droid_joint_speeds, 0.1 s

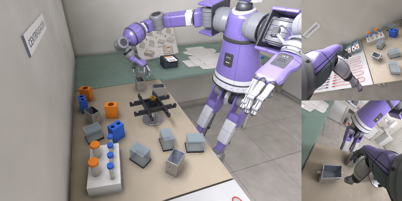R joints 87 59 -93 73 118 -96 -128, 381 -342 127, 0 1 -100, -76 65 1, 59, tips 15 10 124, 24 84 126, 6 84 125, -10 40 66. L joints 115 88 -85 118 81 -75 31, 406 369 357, 0 0 -100, -100 0 0, 96, tips 15 12 123, 21 -106 124, 4 -106 125, -13 -107 122. Torso joints 526. Base. Camera 896 578 657, -44 -70 -56, -84 54 0

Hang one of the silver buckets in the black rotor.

[0.00, 0.04, -0.04, 0.05, -0.50, -0.31, -1.02, 0.38, 0.000, 0.000, 0.000, 0.000, 0.000, 0.000, 0.000, 0.000, 0.000, 0.000, 0.000, 0.000, 0.00, 0.00, 0.00, 0.01, 0.00, -0.01, 0.01, 0.00, 0.000, 0.000, 0.000, 0.000, 0.000, 0.000, 0.000, 0.000, 0.000, 0.000, 0.000, 0.000, 0.000, 0.000, 0.000, 0.00]
